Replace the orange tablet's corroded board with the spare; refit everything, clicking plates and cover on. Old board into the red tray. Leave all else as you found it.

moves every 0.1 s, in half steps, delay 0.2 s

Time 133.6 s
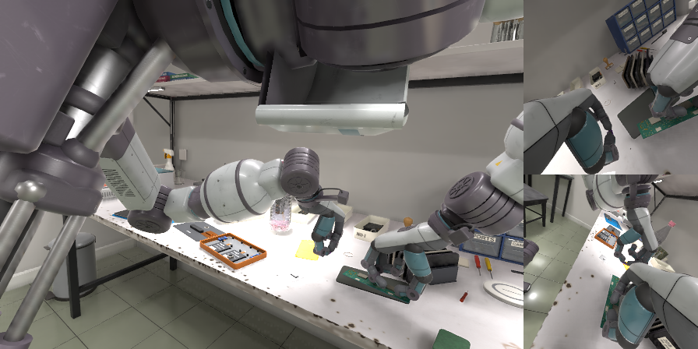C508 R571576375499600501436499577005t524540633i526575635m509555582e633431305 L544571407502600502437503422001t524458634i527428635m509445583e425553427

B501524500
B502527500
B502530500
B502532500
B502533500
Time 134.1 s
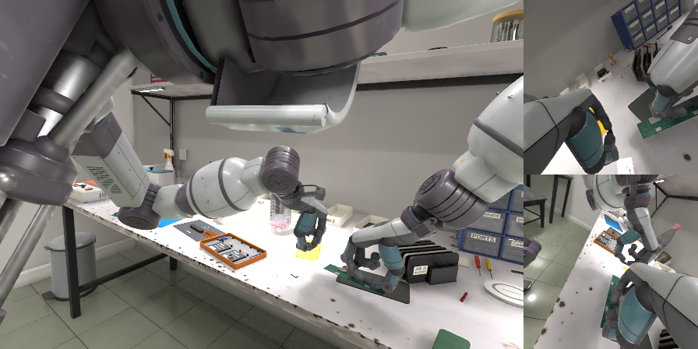C508 R560576381499600501436499577005t524540633i526575635m509555582e623431311 L533571413502600502437503422001t524458634i527428635m509445583e415553432

B503535499
B503537499
L500500500 B502539500
B502540500
R497498500 B503540500
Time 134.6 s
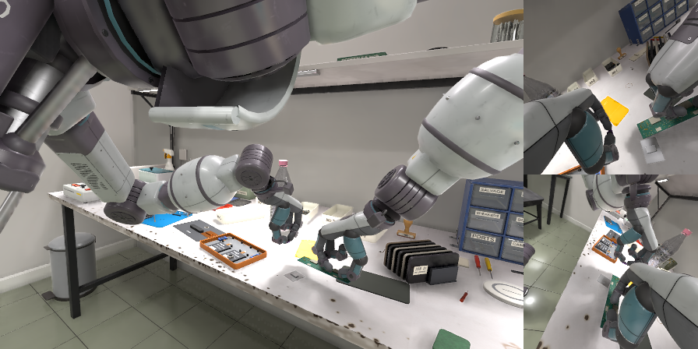C508 R545576391499600501437499577005t524540633i526575635m509555582e608431320 L517571423502600502437503422001t524458634i527428635m509445583e400553442

B503540500
B503541500
B502541500
B502541500
B502540500
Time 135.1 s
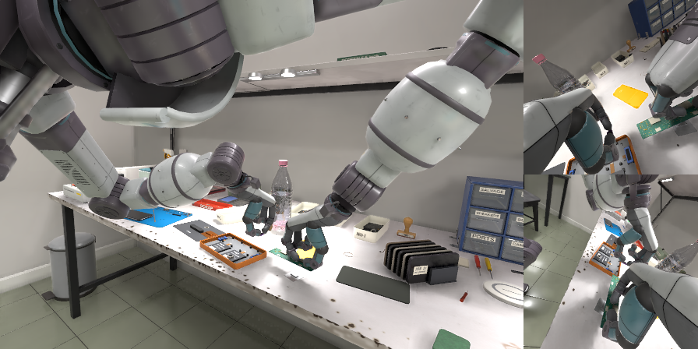C508 R526576401499600501437499577005t524540633i526575635m509555582e589431331 L499571433502600502437503422001t524458634i527428635m509445583e382553452

B503539499
B503537499
B503536500
Rt502503499i501497499 B502534500
B502533500
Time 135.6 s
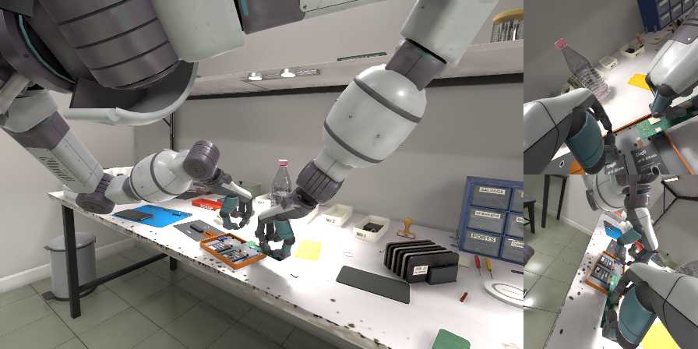C508 R508576412499600501437499577005t524540633i526575635m509555582e571431341 L481571444502600502437503423001t524458634i527428635m509445583e364553463

B502530500
B502528500
B501525500
B501522500
B501519500
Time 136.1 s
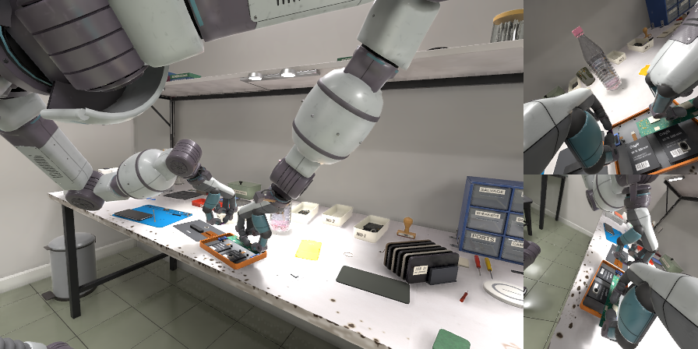C508 R494576420499600501437499577005t525540633i527575635m509555582e557431349 L467571452502600502437503423001t524458634i527428635m509445583e350553471

B501516500
B501513500
B501509500
B501506500
hold
